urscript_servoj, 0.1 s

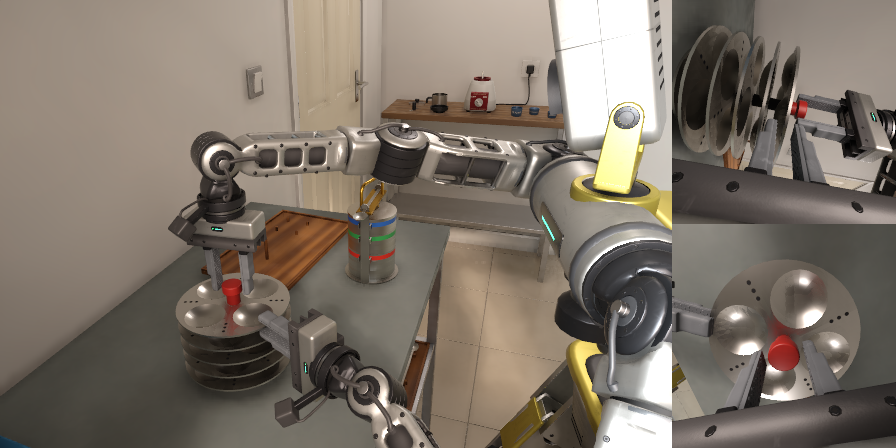R joints 102 -13 -101 22 -73 96 -48, 575 14 162, 0 0 -100, 99 -11 0, 42. L joints 23 42 -43 122 -6 -23 -39, 502 71 128, 82 -58 0, 0 0 100, 17. Torso joints 383. Base. Camera 302 654 581, 15 -89 -43, -99 -15 -2
servoj([1.7877, -0.2295, -1.7598, 0.3864, -1.2696, 1.6739, -0.8455]) # right
rq_move(159) # right
servoj([0.4002, 0.7286, -0.7468, 2.1227, -0.1037, -0.4024, -0.6781]) # left
rq_move(215) # left
set_torso([0.383])
set_base([0.000, 0.000, 0.0000])

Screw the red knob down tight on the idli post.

servoj([1.7834, -0.2299, -1.7407, 0.3825, -1.2881, 1.6792, -1.3093]) # right
set_base([0.000, 0.000, 0.0001])
